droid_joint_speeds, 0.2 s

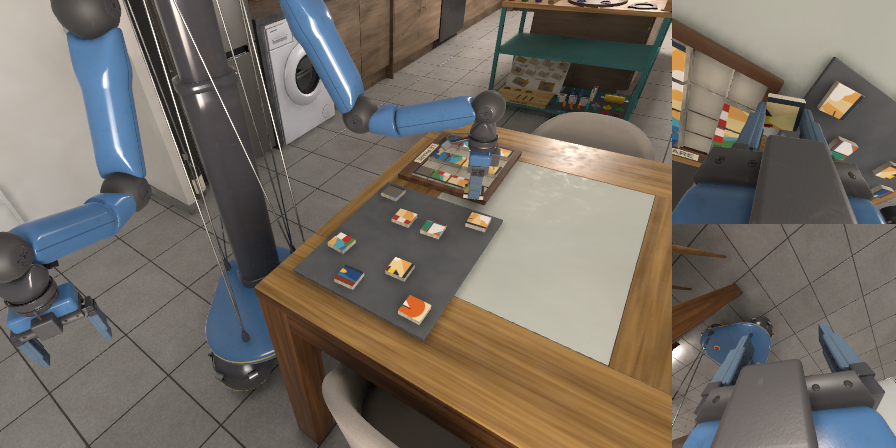R joints 34 16 99 0 -115 -33, 445 -457 855, 0 0 -100, 0 -100 0, 94. L joints 37 20 87 0 -106 6, 459 499 818, 0 0 -100, 68 -74 0, 49. Torso joints 653. Base. Camera 1068 -208 1452, -69 33 -64, 49 87 -8

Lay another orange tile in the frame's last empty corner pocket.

[0.00, 0.00, 0.00, 0.00, 0.00, 0.00, 0.00, 0.38, 0.04, -0.14, -0.01, 0.08, -1.35, 0.62, 0.000, 0.000, 0.000, 0.00]
